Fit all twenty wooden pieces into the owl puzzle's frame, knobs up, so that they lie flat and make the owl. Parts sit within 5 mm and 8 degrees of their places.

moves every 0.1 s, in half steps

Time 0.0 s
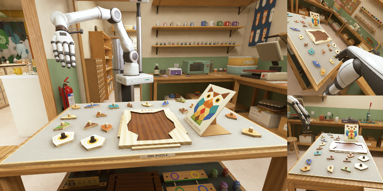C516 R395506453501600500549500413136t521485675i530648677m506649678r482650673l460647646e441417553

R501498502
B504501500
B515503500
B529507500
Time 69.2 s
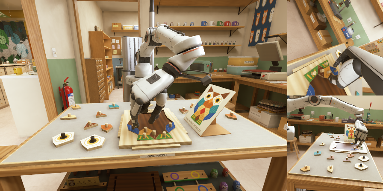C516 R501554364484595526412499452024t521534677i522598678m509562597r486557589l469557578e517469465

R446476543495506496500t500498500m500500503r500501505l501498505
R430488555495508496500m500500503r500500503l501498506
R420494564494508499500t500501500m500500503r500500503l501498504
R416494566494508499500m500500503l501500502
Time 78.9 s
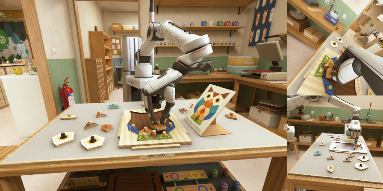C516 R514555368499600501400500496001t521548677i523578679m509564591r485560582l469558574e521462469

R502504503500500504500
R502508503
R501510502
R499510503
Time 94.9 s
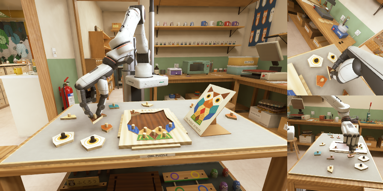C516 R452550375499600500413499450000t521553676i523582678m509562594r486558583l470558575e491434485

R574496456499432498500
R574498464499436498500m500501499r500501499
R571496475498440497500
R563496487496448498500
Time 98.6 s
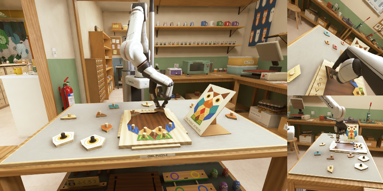C516 R522555411501600501600499495000t521553676i523582678m510564592r486560582l469559574e495430489

R500502504501508497500
R500506507500514496500
R499508506500510496500
R500508504
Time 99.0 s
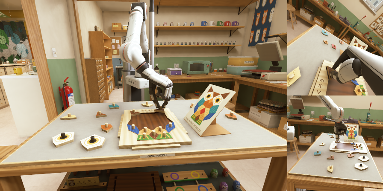C516 R523556412503600501599497489000t521553676i523582678m510564592r486560582l469559574e494429489

R499510503
R499508503
R500506504
R504504507
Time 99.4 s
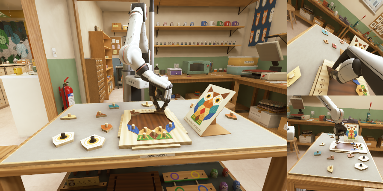C516 R522558412504600501599497489000t521553676i523582678m510564592r486560582l469559574e494430488

R505504509t502505499
R503502508
R501500506
hold
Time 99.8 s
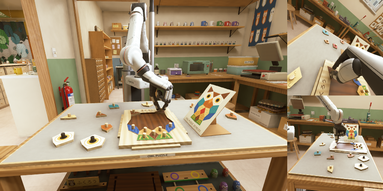C516 R523559413504600501599497489000t521552677i523582678m510564592r486560582l469559574e494430489

hold
R499500503t501505499i500496499
Rt500502500i500499500
R499500503t500499500i500501500
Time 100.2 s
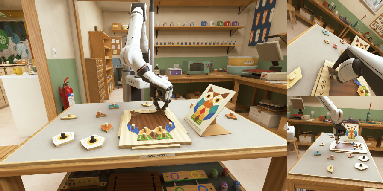C516 R523559413504600501599497489001t521551677i523583678m510564592r486560582l469559574e494430488

Rt500499500i500501500
Rt500498500i500502500
R499496503t501497500i500503500
R499484503t500494500i499506500m500499502r500499502l500499502
R497470502500502500500t500489500i499511500m500499507r500500504l501498505
R477462500498506501500t500486500i499513500m499500506r500499505l500499505
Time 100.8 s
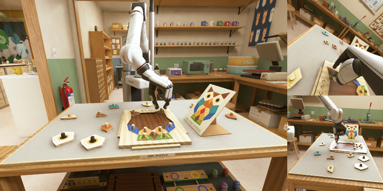C516 R523557413503600501599497488010t521544677i522590678m510563594r486559584l469557576e494429490

R452464499498512501500m499500506r500500505l500500504
R425476497500518500500m499501504r500500504l500500504
R407490494500520500500m500500503r500500503
R397498493501520502500m500500503r500500503
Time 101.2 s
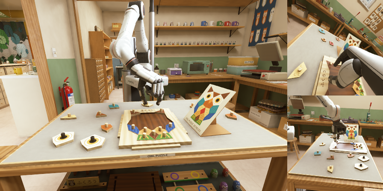C516 R511552412503600500598497478025t521534677i522600678m509563601r486559589l469557581e488426494

R393500494501522502500m500500503l501499502
R394500495499522503500m500500503r500499502
R393498494499522503500
R394498495500520504500m500499502r500499502l501499501
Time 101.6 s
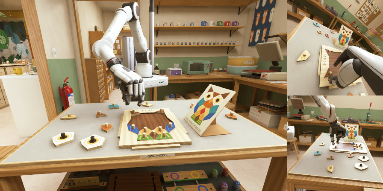C516 R485552410503600500592497461026t521534677i522600678m509562604r486558592l470556584e479427495

R394500495500520504500
R395498494499522503500r500499501
R398498495499522503500
R405500495499520503500
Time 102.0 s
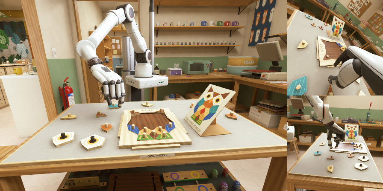C516 R465552408502600500585498448025t521534677i522600678m509562605r486557594l470555585e470430496

R417498495499518503500
R432498497500514504500
R445500499500510504500
R464504499499508503500
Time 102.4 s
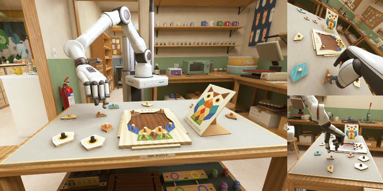C516 R446552407501600500578499437025t521534677i522600678m509562605r486557594l470555585e464433496

R476506499499506503500
R490504499
R498502501500502500500
R501500502
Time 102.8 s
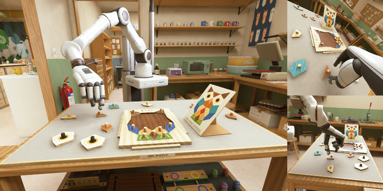C516 R443553407501600500576500435025t521534677i522600678m509562605r486557594l470555585e463434496

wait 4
R503498501
hold
hold
hold
R506508506498500501500t500506500i500494500
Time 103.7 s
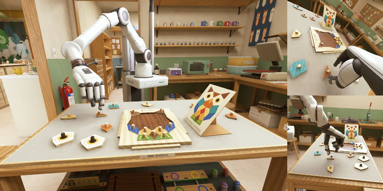C516 R443553407501600500576499435025t521534677i522600678m509562605r486557594l470555585e463434495

R512516509
R515524509t500506500i500494500
R511524507498500501500t500505500i500494500
R508522505t500505500i500494500
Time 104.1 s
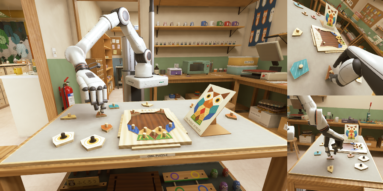C516 R445559408500600499576499435013t522542677i522592679m509562605r486557594l470555585e463434495

R505516504t500505500i500493500
R502510503t499505500i500493500
R501504502t500505500i501493500
R501500502t500505500i501493500
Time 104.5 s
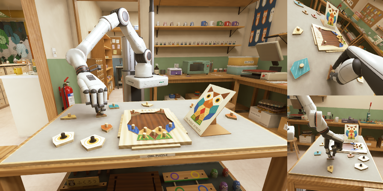C516 R446561408500600499576499435004t521547677i522584679m509562605r486557594l470555585e463435494

Rt500506500i501493500
Rt500506500i501493500
Rt500504498i500495498
Rt501507497i501492496m500500496r500500496l500501497
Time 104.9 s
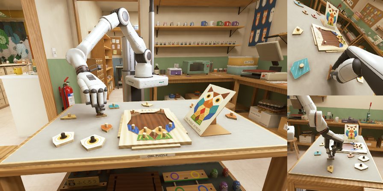C516 R446561408500600499576499435000t521550678i523580680m509562605r486557594l470555585e463435494

Rl501500496
Rm500500495r500500496l501501496
Rm500500495r500500496l501501496
R501496502
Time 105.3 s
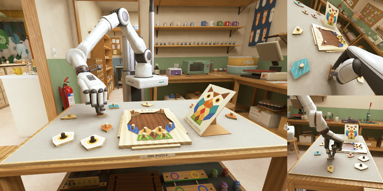C516 R446561408500600499576499435000t521550677i523580678m509562599r486557588l470556580e463435494

R501486502499498498500m500500496r500501496l500501497
R506472501500494500500m500500496r500501496l500501497
R519458500500490500500
R538452500500484500500m500501496r499501497l500501498
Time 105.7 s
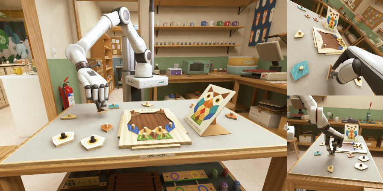C516 R448555408501600498579499439000t521550677i523580678m509562594r486558584l470558575e464433495

R564460501500478500500
R589472499500474500500
R602486498502474499500r500502499
R605494499502472499500
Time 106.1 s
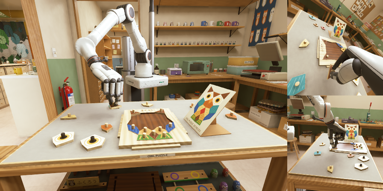C516 R467550408500600499589499455000t521550677i523580678m509563592r486559582l469558575e472430496

R605498499502472499500
R607498498500472500500
R605500499500474500500
R599500500501474497500
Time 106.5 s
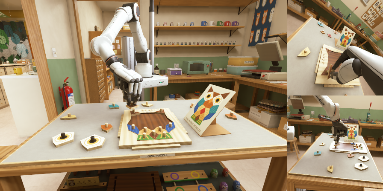C516 R490550407500600499597500475000t521550677i523580678m509563592r486560582l469558574e481429493

R590500501501476497500
R577500499501480497500
R561508500499484498500
R543518501499488498500
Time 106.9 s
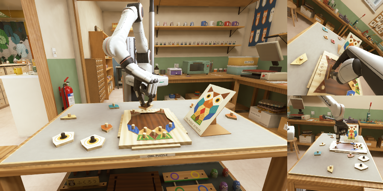C516 R504551407500600499599500488000t521550677i523580678m509563592r486560582l469558575e487430490

R524520501501492497500
R507518500
R498512501
hold
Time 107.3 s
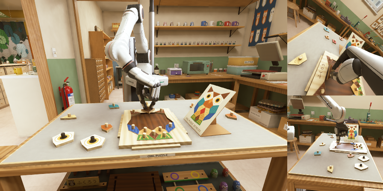C516 R507555407501600500600499492000t521550677i523580678m509563592r486560582l469558574e488432487

hold
hold
hold
hold
R499498503
hold
hold
R499498503
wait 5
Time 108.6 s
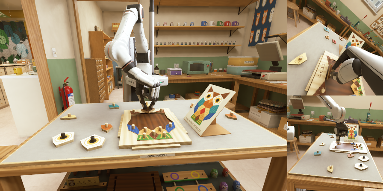C516 R507555407501600500600499492000t521550677i523580678m509563592r486560582l469558574e488432487

R502504503499502503500
R502510503499504506500
R499510503
R498508501
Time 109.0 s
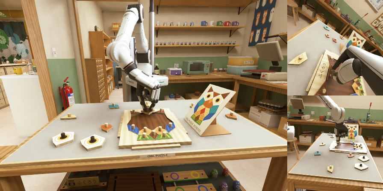C516 R507557407499600499599501490000t521550677i523580678m509563592r486560582l469558574e488432487

R498508501
R501508502
R500506504
R500504507
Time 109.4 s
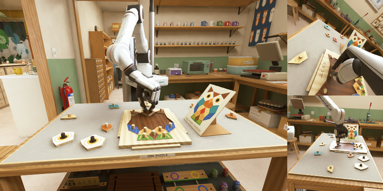C516 R507559407499600499599501490000t521550677i523580678m509563592r486560582l469558575e488433486

R499502506
R500502504
hold
Ri501494498
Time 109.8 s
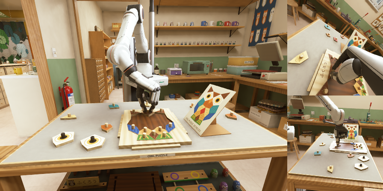C516 R507560407499600499599501490000t521550677i523580678m509563592r486560582l469558575e488433486

R499498503
hold
hold
R499500503t501503499i501497499
Rt500499500i500499500
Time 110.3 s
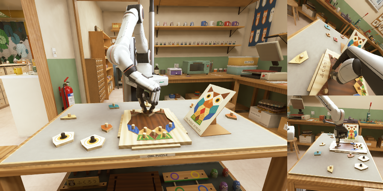C516 R507560407499600499599501490000t521550676i523580678m509563592r486560582l469558574e488433486

Ri500501500
Rt500498500i500501500
Rt500498500i499502500
R499494503t500497500i499503500
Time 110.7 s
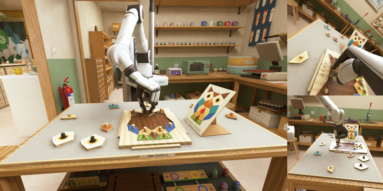C516 R507560407499600499599501490003t521548677i523582678m509563592r486560582l469558574e488433486

R501482502t500492500i498510500m500498504r500498503l500498503
R497470499500504500500t500488500i499515500m500498506r500496505l501497504
R480462491500516500500t500488500i499514500m500497506r500498509l501497505
R459462479500528500500t501493500m500498505l501498504
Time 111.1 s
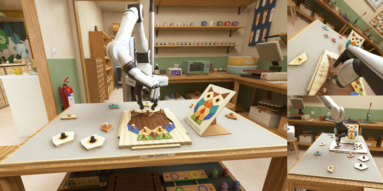C516 R506556407499600499599501487018t521538677i522594678m509561597r486557586l470556578e488431489

R435474463499538498500m500499505r500501505l500500502
R418488452499546498500t500499500r500500503l501500503
R408496446498550501500m500501503
R408498446498550501500r500500502l501500502
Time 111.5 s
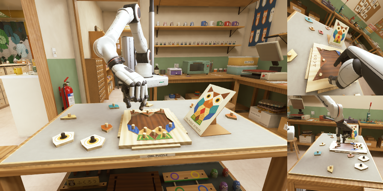C516 R491552398500600500591500458024t522534677i521599678m509559602r486557593l470555582e482431489

R408498446498550501500m499501502l500501502
R407498445497550502500m499501502
R407498445497550502500m500502502
R407498445497550502500
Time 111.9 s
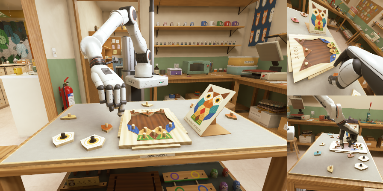C516 R468552384500600501565501424025t521533677i521600678m509561605r486557594l470555585e475435488

R408498446497550502500m500501501
R407498445497552502500
R410498445495550503500
R411498447495550503500
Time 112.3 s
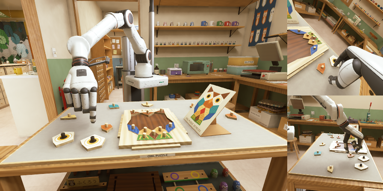C516 R448552372501600501532501405026t521533677i521600678m509562605r486557594l470555585e470441484

R417496450495546503500
R425496455496540505500
R439498462498534504500
R451498469498528504500
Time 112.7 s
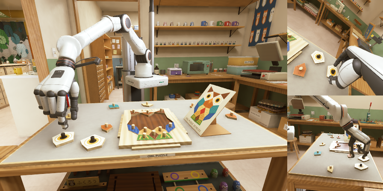C516 R432552362501600500502500400026t521533677i521600678m509562605r486557594l470555585e467448481

R466502479498520504500
R480506487497514502500
R491506494497508502500
R497500499
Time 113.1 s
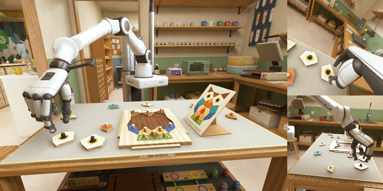C516 R426553358501600499490499400026t521533677i521600678m509562605r486557594l470555585e466452479

R501498502499500503500
R501498502
hold
hold
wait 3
